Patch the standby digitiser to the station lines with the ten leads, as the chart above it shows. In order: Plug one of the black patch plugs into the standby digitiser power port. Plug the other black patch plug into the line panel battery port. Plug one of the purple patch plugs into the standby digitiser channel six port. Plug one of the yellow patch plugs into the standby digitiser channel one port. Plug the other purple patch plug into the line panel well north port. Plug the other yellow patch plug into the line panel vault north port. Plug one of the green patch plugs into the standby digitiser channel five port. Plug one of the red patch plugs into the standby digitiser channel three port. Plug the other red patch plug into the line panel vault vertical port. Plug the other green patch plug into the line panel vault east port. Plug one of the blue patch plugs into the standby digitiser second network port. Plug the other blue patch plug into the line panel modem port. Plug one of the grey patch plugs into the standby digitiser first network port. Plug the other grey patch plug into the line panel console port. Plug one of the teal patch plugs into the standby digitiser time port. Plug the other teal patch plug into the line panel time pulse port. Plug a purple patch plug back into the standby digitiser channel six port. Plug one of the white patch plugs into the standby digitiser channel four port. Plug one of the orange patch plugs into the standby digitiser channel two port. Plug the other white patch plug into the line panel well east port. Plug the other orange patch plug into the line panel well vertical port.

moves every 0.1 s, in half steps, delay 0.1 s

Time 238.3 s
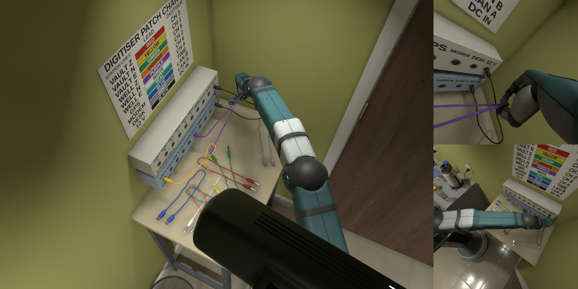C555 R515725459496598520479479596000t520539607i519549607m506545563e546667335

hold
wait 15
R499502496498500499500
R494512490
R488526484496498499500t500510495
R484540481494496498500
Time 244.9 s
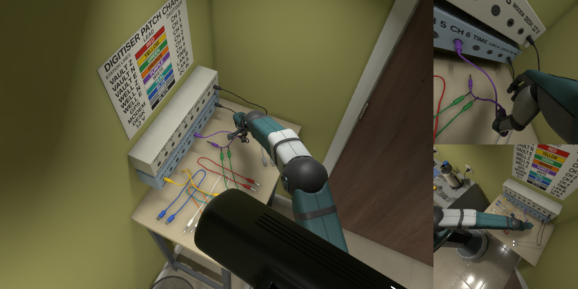C555 R514756436500600501476499597026t516518606i517575607m506544574e544663333

hold
hold
hold
hold
hold
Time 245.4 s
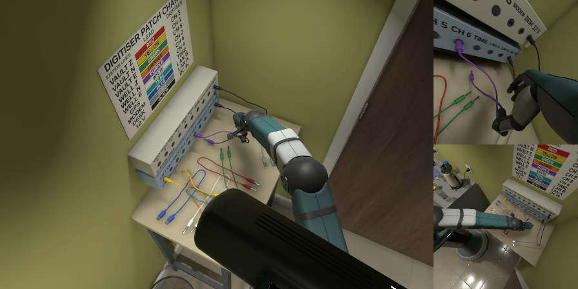C555 R514756436500600500476500597026t516518606i517575607m506544574e544663333

Rt501500500
Rt501504500i500495500
R504494501
R506488502i500495500
R510480503500502500500t500502500i500495500
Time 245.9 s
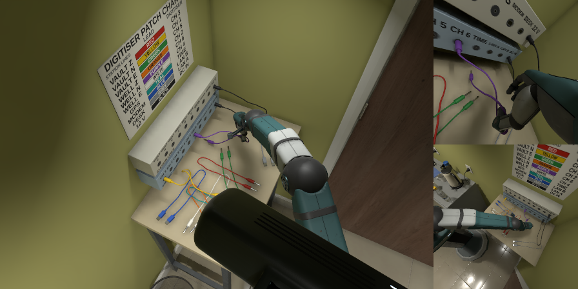C555 R515756436500600500476500597021t517521606i517571607m506544574e544663333

R513474505t500502500i501495500
R514470508500502500500i501495500
R514468510500502500500t500504500i500495500
R513468512500502500500i500495500
R512468516500502500500t501504500i501495500
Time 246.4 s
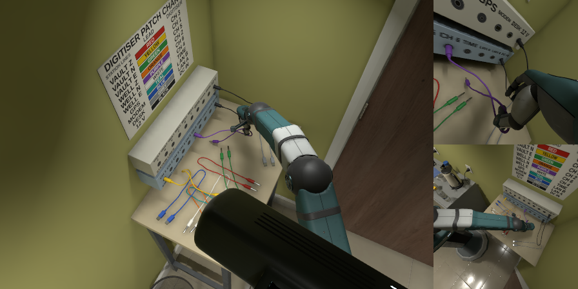C555 R518748438500600500478500597014t517525606i518564608m506544574e546660332

R512466518500502500500t501504500i501495500
R511466520500502500500t501504500i501495500
R511466521500502500500t500504500i500495500
R513466522500502500500t500504500i500495500
R511468521500502500500t500504500i500495500
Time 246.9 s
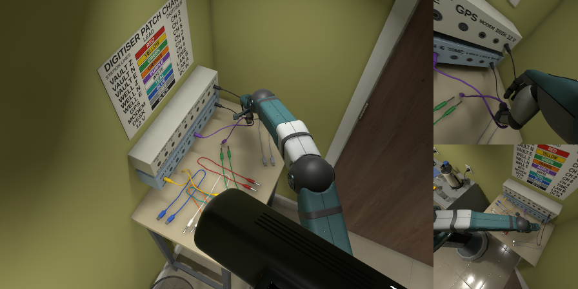C555 R521739443500600500480500598004t518531606i519556608m506544574e547661332

R509468521500502500500t500504500i501495500
R508474518500502500500t500504500i501495500
R507482512t500504500i501495499
R505490505t500504500
Rt500504500
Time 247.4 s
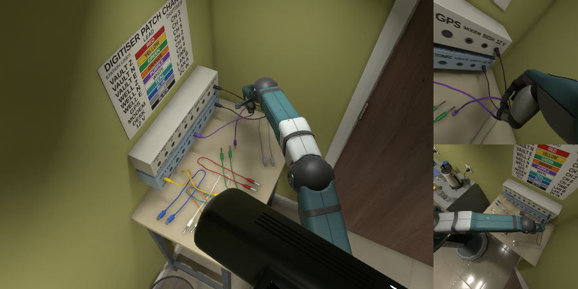C555 R523732448500600500481500598000t518537607i520549608m506544574e548664335

Rt500505499i500498499
Rt500506499
Rt500506499
R500500500t500506499
Rt500506499
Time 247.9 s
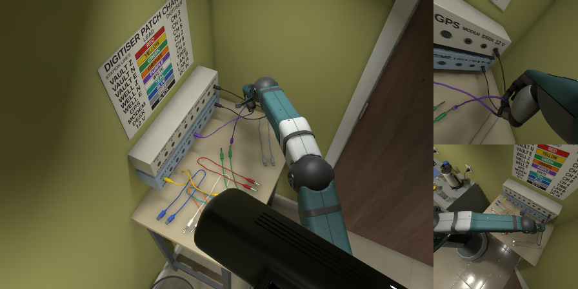C555 R523732448500600500481500598000t517539608i519550608m506544574e548664335

Rt500507498
Rt500507498
Rt501504497m500500499
Rt501506496i501494496m500500497
Rt502508494i502492494
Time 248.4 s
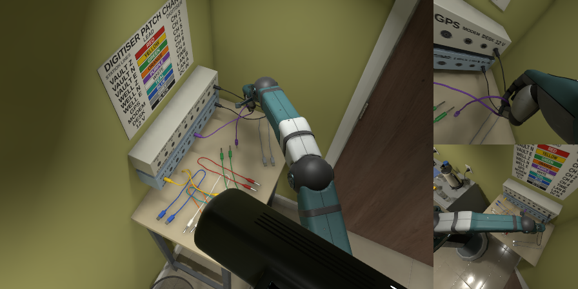C555 R523732448500600500481500598000t517541608i519551609m507544573e548665335

Ri502492495m500500497
Rt501508495m500500497
Rm500500497
Rm500500497
Rm500500497
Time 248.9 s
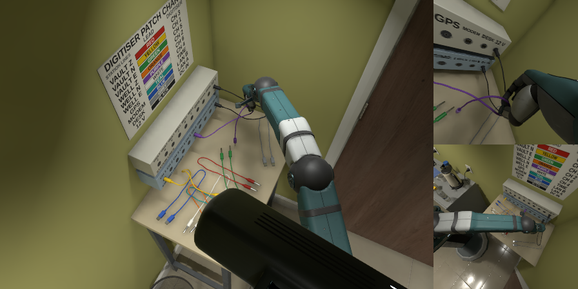C555 R523732448500600500481500598000t517541607i519551608m507544569e548665335

Rm500500497
Rm500500497
R502500499m500500497
R508500494500502500500m500500497
R516500488m500501498
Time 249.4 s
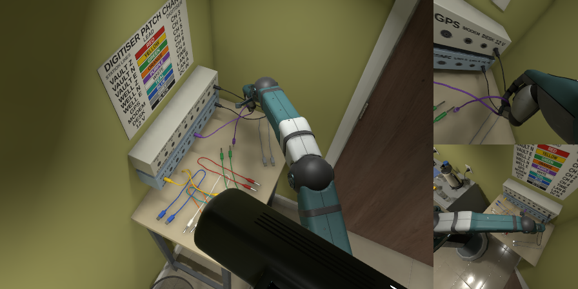C555 R523732448500600500481500598000t517541607i519551608m507544565e548664335

R521498483500504500500
R524502477
R525506475500504500500
R523512477
R517520475500502500500
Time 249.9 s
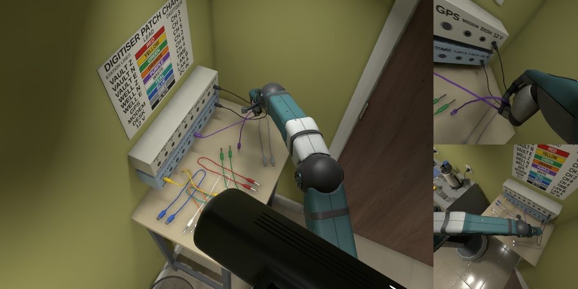C555 R529733442500600500485500599000t518541607i519551608m507545563e551657331

R509528471
R502530468
R497536464500498500500
R492538459
R491540454500498500500
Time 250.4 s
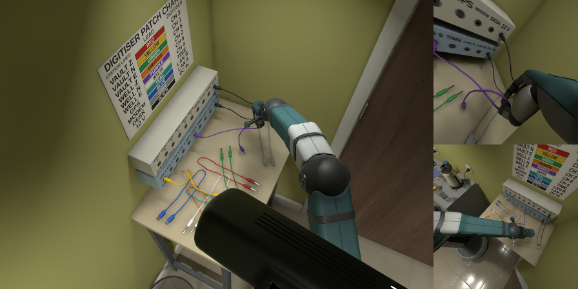C555 R530742434500600501485499599000t517541607i519551608m507545563e552652327

R492540452500496500500
R489544454
R489546456498498499500
R492550459498498499500
R494552461500498500500
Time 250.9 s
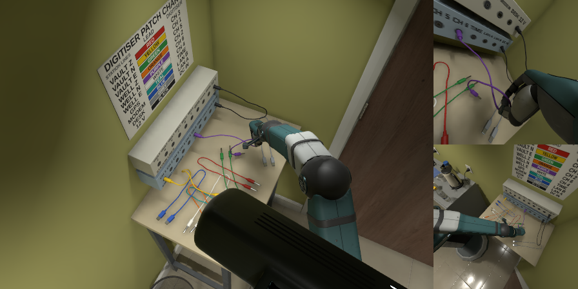C555 R528754421500600500482500598000t517541607i519551608m507545563e550649324

R493554465500498500500
R492558467500498500500
R493558469500498500500
R495556472500498500500
R494548476500498500500
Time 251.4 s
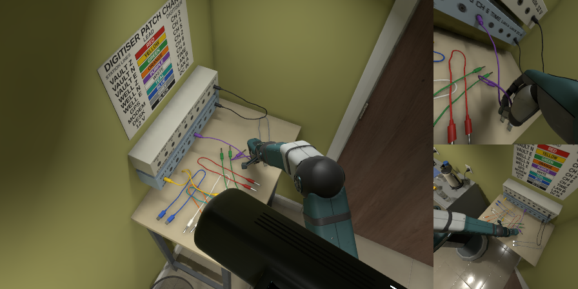C555 R526770412499600500480499598000t517541607i519551608m507545563e549651326

R496536483
R499522489
hold
R501502498
hold
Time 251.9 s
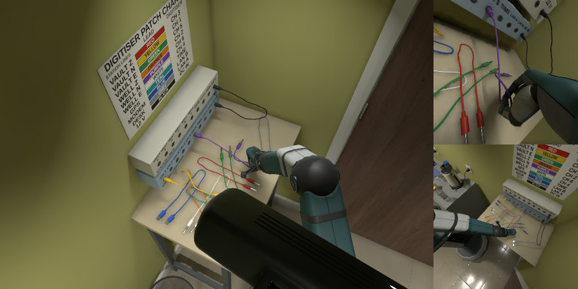C555 R525776409499600501479499598000t517541607i519551608m507545563e547655328

hold
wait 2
R501500498499498498500t501505498i501496498
Rt499492507i499508506m500500503
Rt496474513i497526512m500497508
Rt498466513i496533512m499499508
